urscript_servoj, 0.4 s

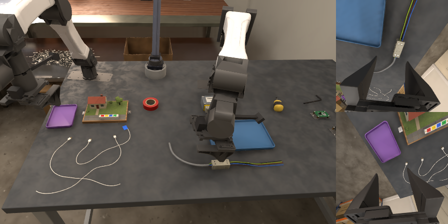R joints -1 26 71 84 89 4, 399 -296 927, -2 2 -100, 7 100 2, 75. L joints 9 36 67 73 83 -70, 484 253 869, 3 -12 -99, 98 18 1, 75. Camera 919 124 1395, -74 -5 -67, -9 100 3
servoj([-0.0092, 0.4569, 1.2397, 1.4627, 1.5463, 0.0652]) # right
rq_move(0) # right
servoj([0.1610, 0.6366, 1.1753, 1.2811, 1.4542, -1.2265]) # left
rq_move(0) # left

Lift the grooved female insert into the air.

servoj([0.1633, 0.6967, 1.1474, 1.2677, 1.4540, -1.2497]) # left
